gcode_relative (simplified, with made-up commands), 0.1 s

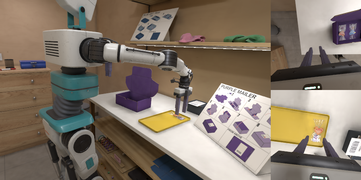R 567 -402 51, 0 0 -100, 99 -16 0, 63. L 459 240 210, 0 0 -100, 0 -100 0, 30. Base. Camera -373 -859 459, 71 66 -26, 69 -72 5

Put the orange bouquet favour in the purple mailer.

T1 G91 G1 X0.2 Y1.0 Z-8.5 A0.0 B0.0 C0.3 S63.3
